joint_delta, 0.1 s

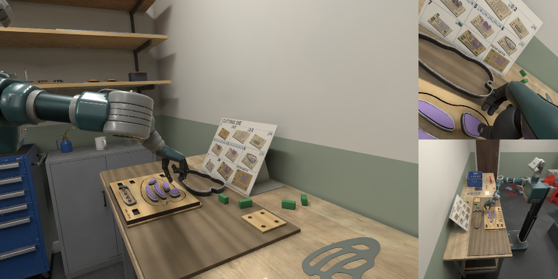R joints 80 34 -101 107 39 -77 95, 548 -47 98, 1 0 -100, 98 -18 1, 20, tips 15 29 125, 24 65 126, 7 64 126, -10 40 66, -21 39 60. Torso joints 821. Base. Camera 233 -917 416, 46 87 -19, 88 -48 -5

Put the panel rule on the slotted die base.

R500499501497502501498499t500501500i500501500m500500500r500501500l500501499 B529500501
